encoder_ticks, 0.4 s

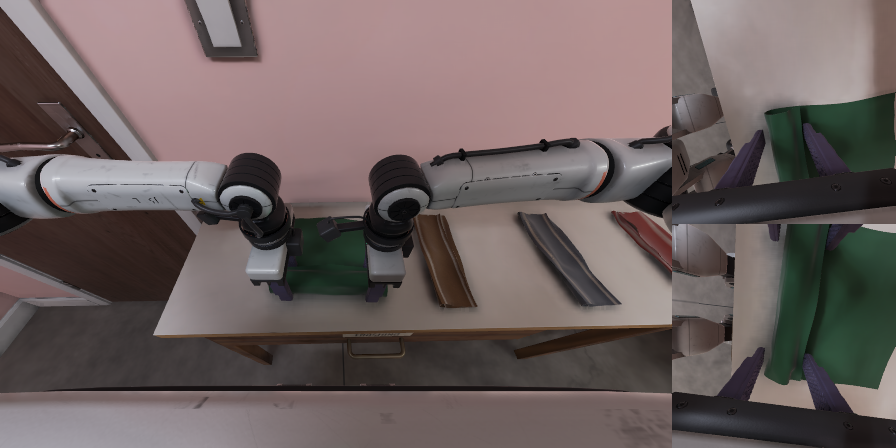R joints 88 28 -97 120 84 -84 3, 340 -72 831, 0 0 -100, 100 -1 0, 62. L joints 83 34 -92 123 -98 88 -2, 343 99 832, 0 0 -100, 100 -1 0, 62. Torso joints 310. Base. Head 0 52. Camera 145 0 1272, 61 0 -79, 0 -100 0
3048,2371,948,3418,3008,1088,2085,62,2997,2436,1000,3444,935,3050,2025,62,310,0,0,2048,2048,2641

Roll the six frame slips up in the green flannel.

3093,2373,978,3425,3069,1063,2084,62,3041,2437,1032,3449,997,3079,2028,62,308,0,0,2048,2048,2640
